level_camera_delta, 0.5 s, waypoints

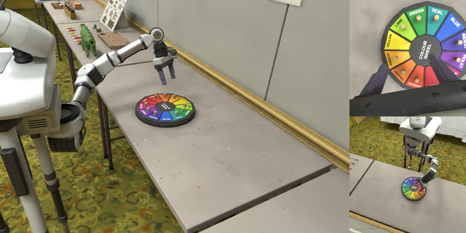R -8 561 1254, 29 94 -16, -48 0 -88, 80. Base. Camera 715, 2 53 85, 100 -4 0

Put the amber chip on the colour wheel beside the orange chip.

done
